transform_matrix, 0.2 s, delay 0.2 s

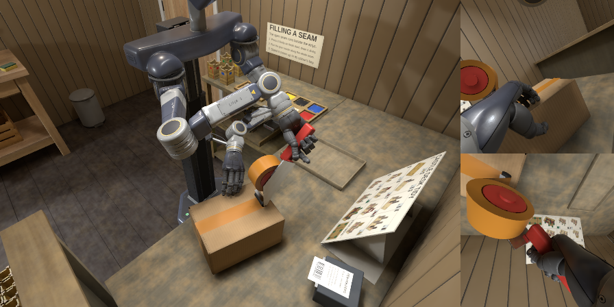R 625 -154 357, 90 -41 -16, 6 46 -89, 0, tips 43 71 89, 22 54 124, 6 28 79, -9 28 78, -19 29 76. L 398 -271 142, 25 -55 -80, -61 55 -57, 49, tips 15 -15 125, 21 -78 125, 4 -80 126, -13 -78 121, -27 -81 109. Base. Camera 833 -681 862, -52 53 -67, 74 68 -3
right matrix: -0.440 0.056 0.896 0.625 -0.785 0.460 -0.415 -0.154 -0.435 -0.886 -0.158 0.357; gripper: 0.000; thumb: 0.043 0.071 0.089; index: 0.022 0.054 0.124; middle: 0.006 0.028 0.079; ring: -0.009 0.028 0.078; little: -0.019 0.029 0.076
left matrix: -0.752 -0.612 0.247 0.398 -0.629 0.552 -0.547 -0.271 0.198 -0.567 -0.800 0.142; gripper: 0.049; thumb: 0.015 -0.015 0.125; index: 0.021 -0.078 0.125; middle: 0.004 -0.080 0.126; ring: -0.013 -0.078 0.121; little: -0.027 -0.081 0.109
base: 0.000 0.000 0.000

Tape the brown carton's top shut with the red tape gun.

right matrix: -0.455 -0.008 0.890 0.644 -0.846 0.314 -0.430 -0.111 -0.276 -0.949 -0.150 0.333; thumb: 0.040 0.086 0.068; index: 0.022 0.053 0.125; middle: 0.006 0.028 0.074; ring: -0.009 0.026 0.072; little: -0.017 0.028 0.069
left matrix: -0.741 -0.634 0.221 0.399 -0.638 0.560 -0.529 -0.271 0.212 -0.532 -0.820 0.130; gripper: 0.034; middle: 0.004 -0.067 0.124; ring: -0.013 -0.076 0.122
